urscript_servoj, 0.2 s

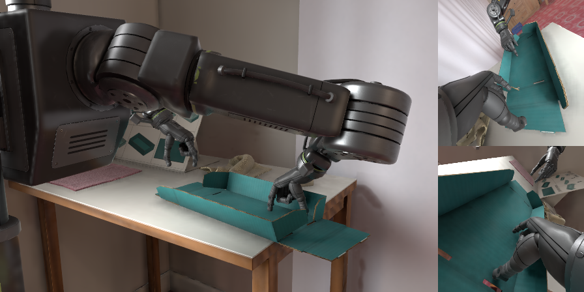R joints 55 68 -74 99 -73 54 119, 459 -267 752, 0 -1 -100, 22 98 -1, 57, tips 13 -7 103, 13 87 104, 5 37 62, -8 34 55, -18 33 50. L joints 74 43 -85 107 86 -49 -15, 477 46 825, 2 -4 -100, -26 97 -4, 42, tips 13 -2 103, 13 -77 104, 5 -37 62, -8 -33 55, -18 -33 50. Torso joints 620. Base. Camera -332 -597 1082, 82 53 -20, 54 -84 -1
servoj([0.9669, 1.1814, -1.2841, 1.7228, -1.2752, 0.9360, 2.0850]) # right
rq_move(75) # right
set_thumb([0.013, -0.007, 0.103]) # right
set_index([0.013, 0.087, 0.104]) # right
set_middle([0.005, 0.037, 0.062]) # right
set_ring([-0.008, 0.034, 0.055]) # right
set_little([-0.018, 0.033, 0.050]) # right
servoj([1.2905, 0.7496, -1.4789, 1.8696, 1.5016, -0.8597, -0.2589]) # left
rq_move(123) # left
set_thumb([0.013, -0.002, 0.103]) # left
set_index([0.013, -0.077, 0.104]) # left
set_middle([0.005, -0.037, 0.062]) # left
set_ring([-0.008, -0.033, 0.055]) # left
set_little([-0.018, -0.033, 0.050]) # left
set_torso([0.620])
set_base([0.000, 0.000, 0.0000])

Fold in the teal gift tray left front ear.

servoj([0.9680, 1.1760, -1.2928, 1.7178, -1.2947, 0.9401, 2.0942]) # right
rq_move(122) # right
set_thumb([0.013, -0.007, 0.104]) # right
set_index([0.014, 0.075, 0.107]) # right
set_middle([0.005, 0.037, 0.061]) # right
servoj([1.2075, 0.8515, -1.4769, 2.0624, 1.3297, -0.7215, -0.0823]) # left
rq_move(128) # left
set_thumb([0.013, -0.004, 0.096]) # left
set_index([0.013, -0.075, 0.098]) # left
set_ring([-0.008, -0.033, 0.056]) # left
set_little([-0.018, -0.033, 0.051]) # left
